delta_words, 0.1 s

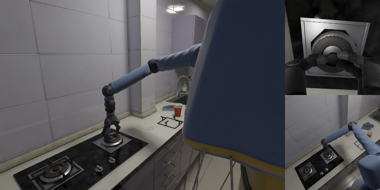R -240 597 1063, 0 100 0, -62 0 -79, 23, tips 0 -24 158, 15 22 160, -15 22 160. Base. Camera 637, 0 25 97, 100 1 0

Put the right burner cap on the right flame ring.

R down 10 tipaway 0 close 15t500507497i500492496m500491496 B500500500
